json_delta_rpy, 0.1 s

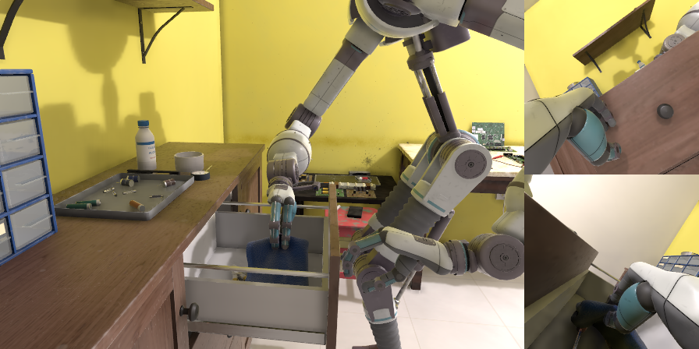R 330 345 112, -1 57 -82, 1 82 57, 4, tips 20 39 154, 30 62 155, 6 65 155. L 153 477 111, 71 0 -70, -70 1 -71, 35, tips 21 -30 153, 30 -86 155, 6 -86 154. Camera 233 1221 520, 16 -95 -26, -99 -16 -1

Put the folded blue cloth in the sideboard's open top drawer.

{"right": {"rotation": {"roll": 0.2, "pitch": 0.1, "yaw": 0.2}, "grip": 0.00}, "left": {"grip": 0.30}}
